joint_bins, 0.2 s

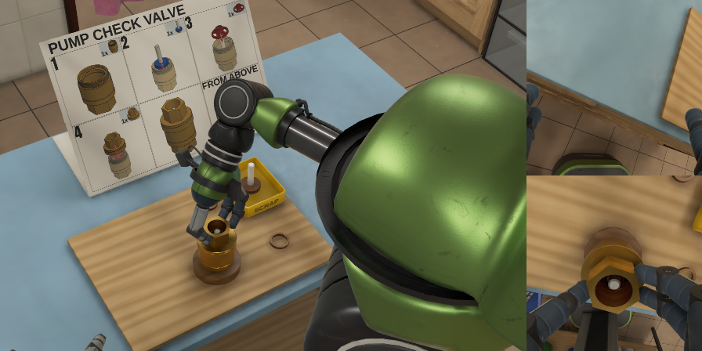R joints -7 20 71 39 -90 92, 578 -93 115, -1 -2 -100, 9 -100 2, 36, tips 0 -27 145, 12 25 146, -12 27 146. L joints 26 -1 84 67 -85 53, 533 256 101, 53 -27 -81, 6 -93 35, 126, tips 0 75 145, 12 -74 147, -12 -74 147. Torso joints 829. Camera -38 517 1128, 46 -53 -71, -73 -68 4

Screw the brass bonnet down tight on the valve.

122 113 149 101 176 209 42 128 129 128 128 128 128 128 127 128 128 128 128 128 128 128 255 128 128 128 128 128 128 128 128 128 128
